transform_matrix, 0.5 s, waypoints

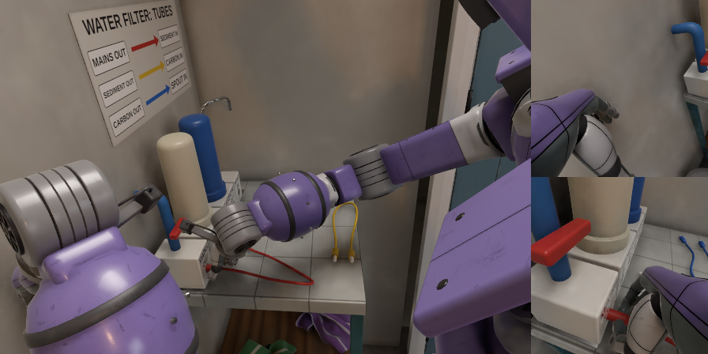R 590 -28 25, 33 27 -90, 40 -91 -12, 2, tips 18 34 106, 18 57 108, 6 45 63, -10 43 56. L 526 248 221, 0 0 -100, -100 0 0, 96, tips 15 12 123, 21 -106 124, 4 -106 125, -13 -107 122. Base. Camera 145 363 555, 51 -71 -48, -84 -53 -10
right matrix: 0.856 0.397 0.330 0.590 0.318 -0.909 0.268 -0.028 0.407 -0.124 -0.905 0.025; gripper: 0.002; thumb: 0.018 0.034 0.106; index: 0.018 0.057 0.108; middle: 0.006 0.045 0.063; ring: -0.010 0.043 0.056
left matrix: 0.000 -1.000 -0.001 0.526 -1.000 0.000 0.000 0.248 0.000 0.001 -1.000 0.221; gripper: 0.096; thumb: 0.015 0.012 0.123; index: 0.021 -0.106 0.124; middle: 0.004 -0.106 0.125; ring: -0.013 -0.107 0.122
base: 0.000 0.000 0.000

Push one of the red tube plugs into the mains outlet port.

right matrix: 0.875 0.334 0.350 0.586 0.266 -0.936 0.229 -0.039 0.404 -0.107 -0.908 0.045; gripper: 0.003; thumb: 0.018 0.033 0.106; index: 0.018 0.059 0.109; middle: 0.006 0.044 0.063; ring: -0.010 0.042 0.056
base: 0.000 0.000 -0.001
